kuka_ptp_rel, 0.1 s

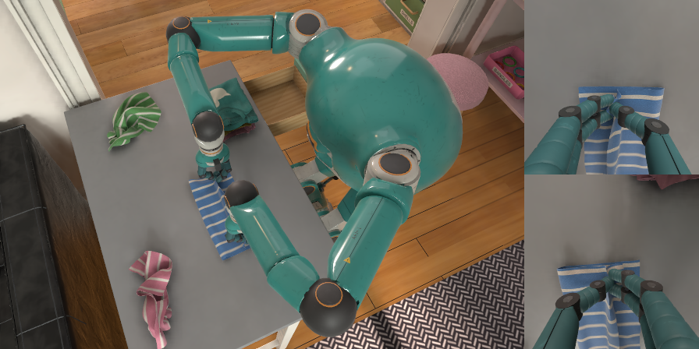R joints 116 50 -76 116 -92 87 88, 432 -44 724, 0 0 -100, -100 -7 0, 0, tips 0 -5 145, 12 4 147, -12 2 146. L joints 125 73 -93 130 -88 74 88, 413 158 722, -1 1 -100, 100 8 -1, 0, tips 0 6 145, 12 -5 147, -12 -5 146. Torso joints 276. Base. Camera 516 537 1740, -18 -46 -87, -94 33 2

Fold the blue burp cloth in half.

R: PTP_REL {A1 0.04, A2 0.00, A3 -0.23, A4 -0.02, A5 -0.06, A6 -0.21, A7 -0.01}
L: PTP_REL {A1 -0.24, A2 -0.11, A3 -0.10, A4 -0.05, A5 -0.31, A6 -0.15, A7 0.07}
L: GRIP(0.4)
